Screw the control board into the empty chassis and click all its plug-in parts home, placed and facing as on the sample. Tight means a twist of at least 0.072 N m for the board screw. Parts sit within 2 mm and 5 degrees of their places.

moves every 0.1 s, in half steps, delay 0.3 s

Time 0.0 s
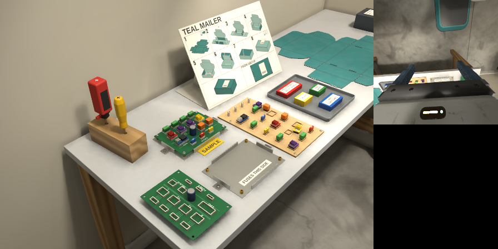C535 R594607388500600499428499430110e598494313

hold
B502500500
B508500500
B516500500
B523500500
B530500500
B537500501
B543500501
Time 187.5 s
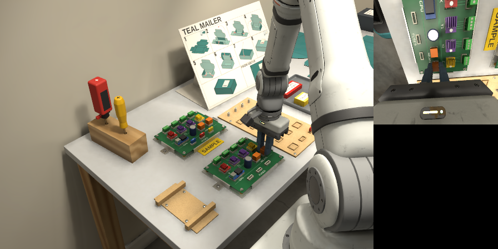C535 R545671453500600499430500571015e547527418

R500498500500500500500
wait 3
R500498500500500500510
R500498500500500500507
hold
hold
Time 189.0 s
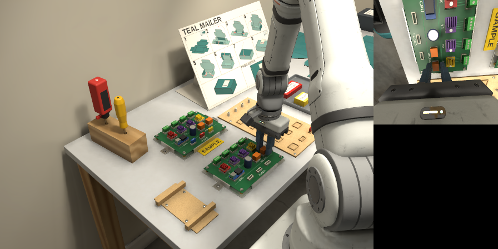C535 R545670453500600499430500571022e547525416

R513488575
R517498607
R519500624
R519500627
R518504617
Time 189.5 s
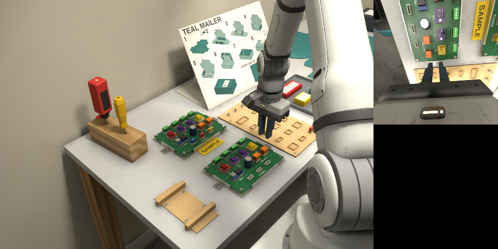C535 R548662469500600499430500571015e549527418

R515514593
R512526566
R507530537
R502528514
R500516503
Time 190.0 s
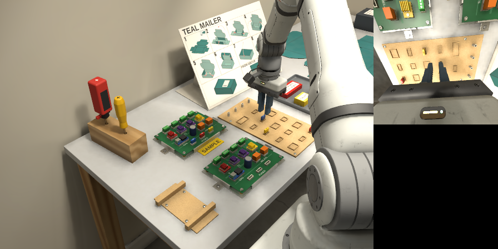C535 R552664495500600499430501571015e552543429

hold
hold
R500498500500502500500
hold
R500500500500500500500
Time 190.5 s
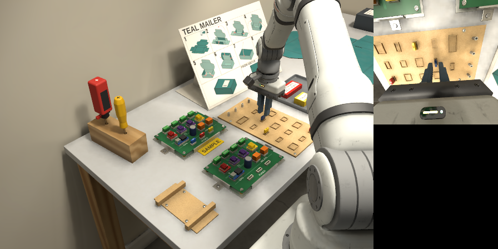C535 R552669498500600499430500571015e552547431

hold
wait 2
R500512500
R500524500
R500526500
R500518500
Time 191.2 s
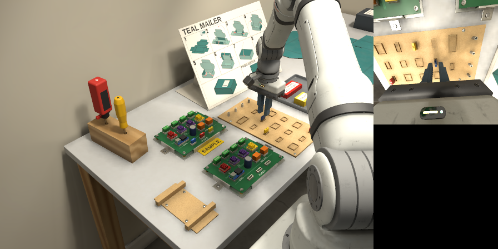C535 R552671498500600499430500572015e552547432

R501510499
hold
hold
R500498500500500500485
hold
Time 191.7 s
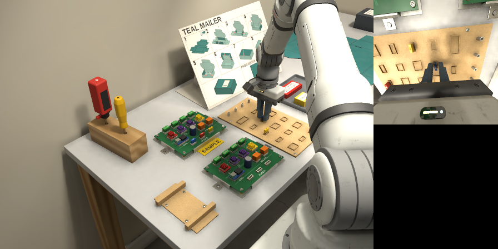C535 R552674498500600499430500572015e552550433

hold
hold
hold
hold
hold
hold
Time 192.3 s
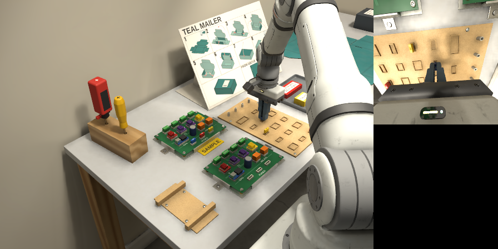C535 R552674498500600499430500572005e552550433

R500490500
R499478499
R499460493
R495448483
R490448466
R484460441
R476476416
R470490397
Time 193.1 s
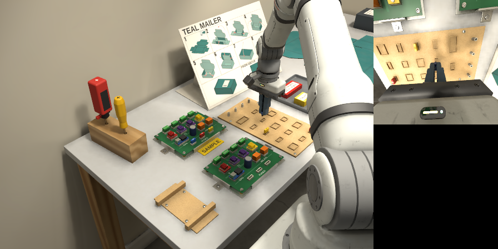C535 R551664494500600500430500572005e551541428

R466498384
R466498381
R465498380
R465500380
R465500380
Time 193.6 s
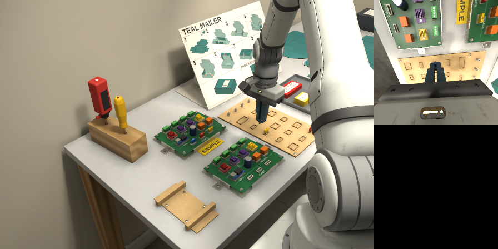C535 R544661470500600500430500572005e547525416

R468500386499498501500
R471502398
R476508418
R484522444
R490536466
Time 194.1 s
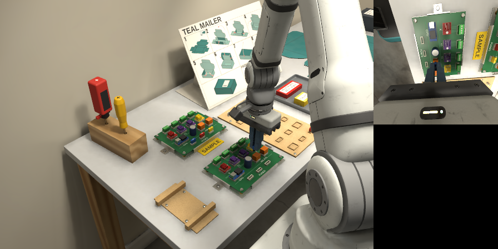C535 R535661436500600500430500571005e540515405

R495536483
R499526496
R500512500
hold
hold
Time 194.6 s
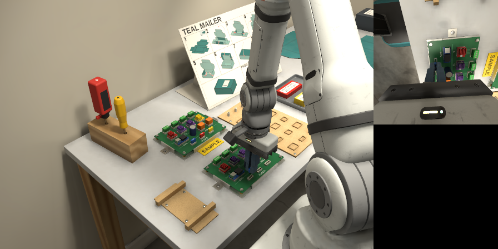C535 R532668428500600499430500571005e537519408

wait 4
R501506501
R500512503
R500514503
R500514500
R500518500
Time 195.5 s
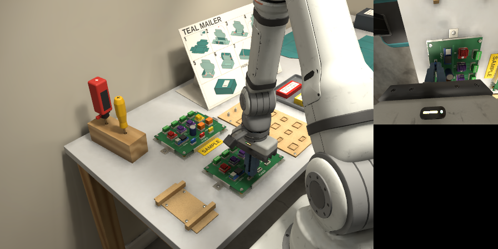C535 R532670428500600499430500571005e536521410

R500520500
R500518500
hold
R501504501
R501498501
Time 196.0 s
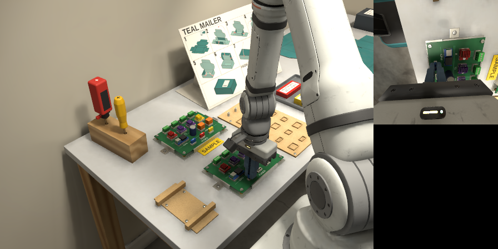C535 R532672428500600499430500571005e536522412

R501496501
hold
hold
R500500500
hold
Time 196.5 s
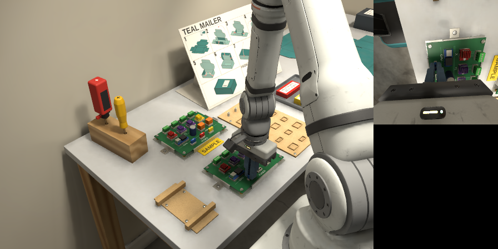C535 R532672428500600499430501571005e536522411

hold
hold
R500500500500500500510
R500500500500500500507
hold
hold
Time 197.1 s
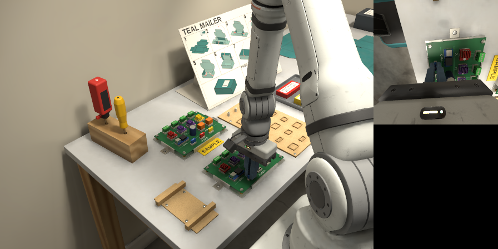C535 R532672428500600499430500571005e536522412

hold
hold
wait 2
R500488500
R501476501
R506462503
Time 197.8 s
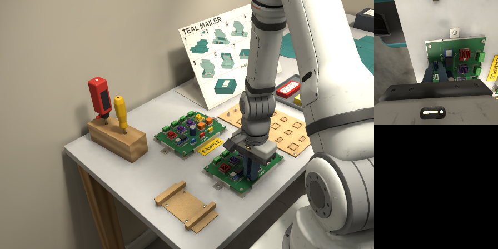C535 R532672428500600499430500571012e536522412

R512458510500500500503
R526466525
R542480543
R563492559500502500500
R578498572
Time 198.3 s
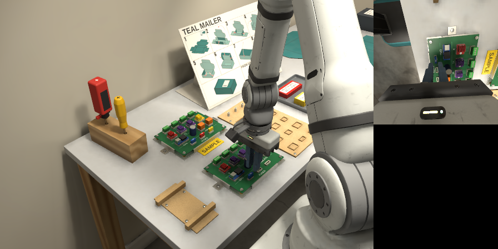C535 R535663430500600499430500571012e540516405

R586500581500504497500
R590500585
R592500587501502499500
R592500587500504500500
R592500587500504500500
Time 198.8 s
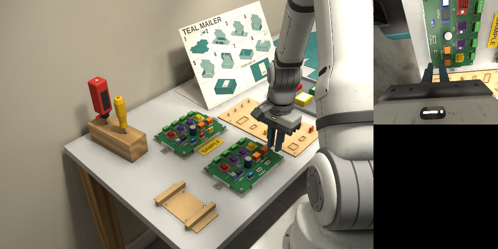C535 R557662452500600499431501573015e554520411

R590500585
R582500577501502499500
R571504568
R553516552501502499500
R538528535
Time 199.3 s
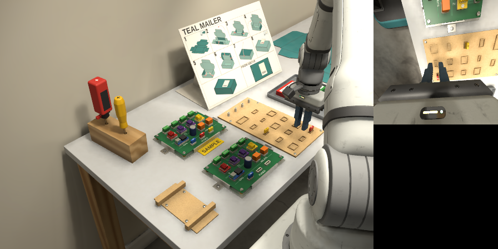C535 R581662474499600499433500574015e568530418

R521530519
R507524507
R501512501
hold
hold
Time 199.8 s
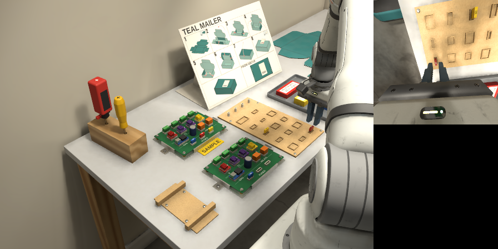C535 R588669481500600499434500575015e573539424

hold
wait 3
R499514499500496500500
R499526499500494500500
R499526499
R500518500
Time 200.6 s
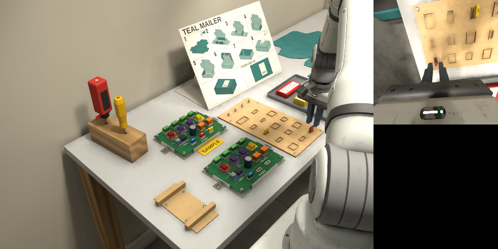C535 R588670481500600500433500574015e573539424

R500510500
hold
hold
R500500500500500500485
hold
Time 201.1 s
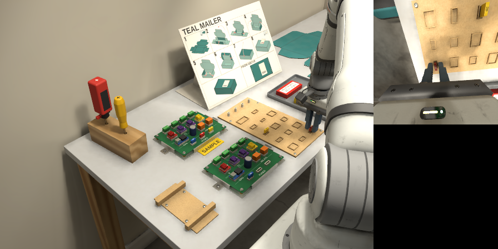C535 R588674481500600499432500573015e573542426

hold
hold
hold
hold
hold
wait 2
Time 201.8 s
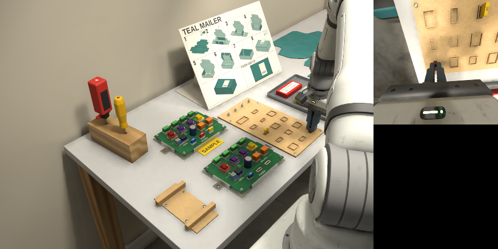C535 R588674481500600499432500573005e573542426

hold
R500488500
R499476499
R493456493
R484444485
R466448469
R448464450500498500500
R429480432
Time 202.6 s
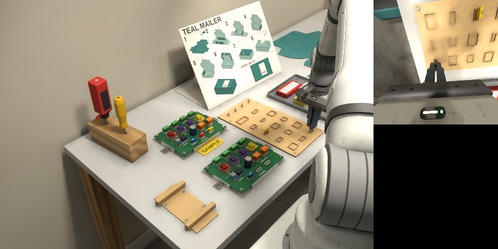C535 R586666479500600500432500573005e572536422

R414492419
R404498411499498501500
R403500410
R404500409
R406500410499498501500
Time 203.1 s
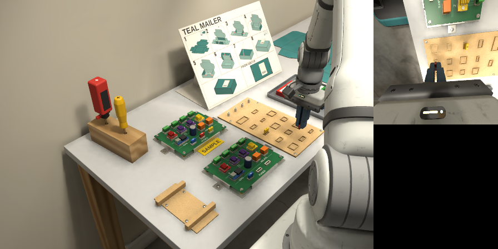C535 R566661461500600500431500572005e560523413

R414502419
R427506434
R449522454
R469536469
R486536485
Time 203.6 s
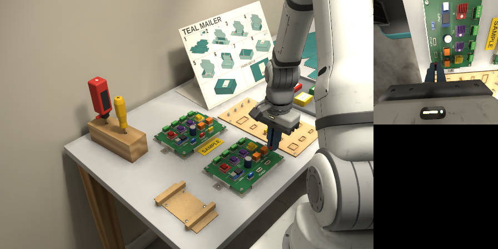C535 R545661440500600500430501571005e546516406

R496526496
R500514500
hold
hold
R500500500
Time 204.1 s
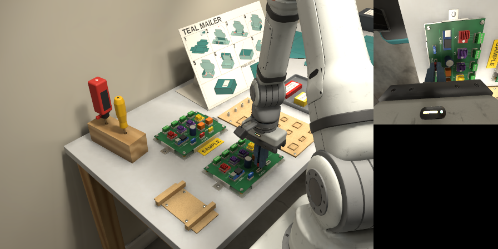C535 R539669435500600499430501571005e542521411

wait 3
R500506500
R500512500
R500516500
R500514500
R500518500
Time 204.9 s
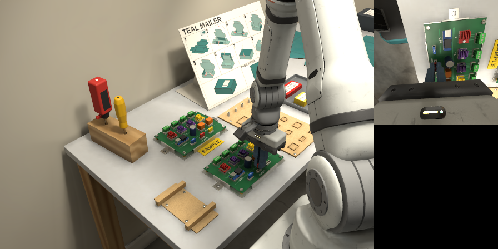C535 R539670435500600499430501571005e542522412

R500522500
R500520500
R500512500
R500506500
R500500500
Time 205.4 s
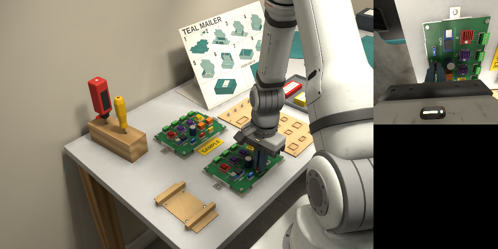C535 R539672435500600499430500571005e542523414

R500498500
hold
hold
R500498500500500500510
R500498500500500500507
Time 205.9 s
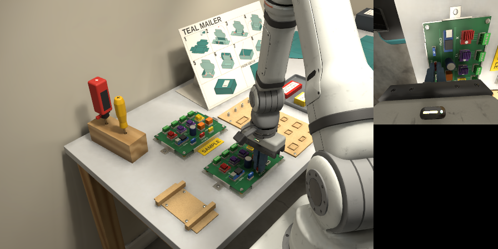C535 R539672435500600499430501571005e542523414

hold
hold
hold
hold
hold
hold
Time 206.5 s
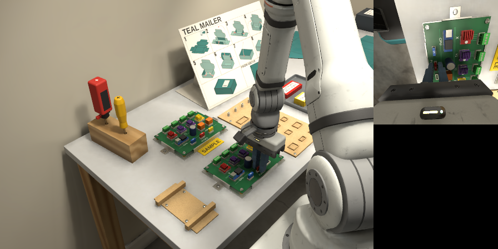C535 R539672435500600499430501571012e542523414

R500490500
R500480500
R501466504
R504458513500500500503
R510464532
R516478553
R521490579
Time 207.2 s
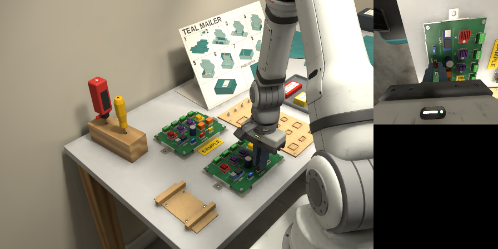C535 R539666436500600499430501571012e543518409

R527498597
R533500609
R533500612
R529502604
R525506592
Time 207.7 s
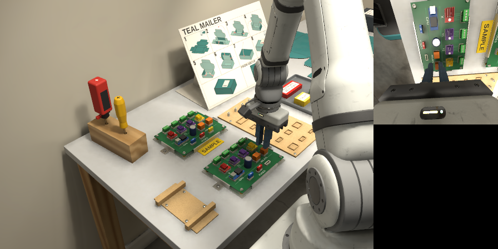C535 R544662454500600499430501571015e548523414

R520516569
R515528546
R508530523
R503522509
R500510503
